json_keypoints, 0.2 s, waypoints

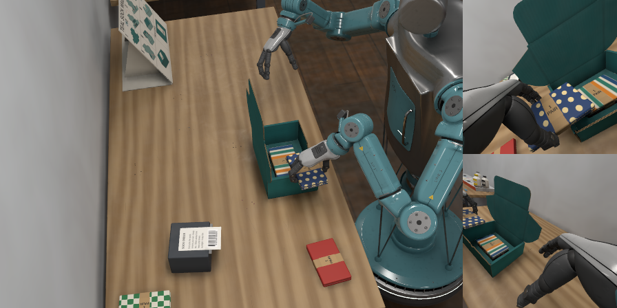R 460 -251 970, -11 41 -91, 97 26 0, 91, tips 15 -6 125, 21 100 126, 4 100 126. L 467 156 909, 2 -19 -98, -100 -10 0, 75, tips 15 -2 124, 21 -92 126, 4 -93 125. Base. Camera 781 1240 2119, -6 -70 -71, -99 16 -7
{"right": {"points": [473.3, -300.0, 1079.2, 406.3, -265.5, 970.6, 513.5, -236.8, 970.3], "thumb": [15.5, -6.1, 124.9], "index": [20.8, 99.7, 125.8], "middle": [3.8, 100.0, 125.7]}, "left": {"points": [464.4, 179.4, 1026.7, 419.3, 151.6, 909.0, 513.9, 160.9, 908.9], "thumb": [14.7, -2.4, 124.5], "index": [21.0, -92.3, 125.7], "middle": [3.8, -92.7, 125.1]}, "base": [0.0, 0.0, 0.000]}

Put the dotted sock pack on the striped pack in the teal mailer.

{"right": {"points": [473.2, -299.3, 1079.0, 406.5, -265.5, 969.7, 514.3, -236.4, 970.0], "thumb": [15.5, -6.0, 124.9], "index": [20.9, 100.6, 125.7], "middle": [3.7, 100.1, 125.7]}, "left": {"points": [471.6, 128.8, 1029.0, 433.5, 101.9, 911.3, 513.7, 109.2, 911.3], "thumb": [15.7, -18.3, 124.4], "index": [20.3, -81.1, 125.8], "middle": [4.0, -86.6, 124.4]}, "base": [-0.1, -0.2, 0.000]}
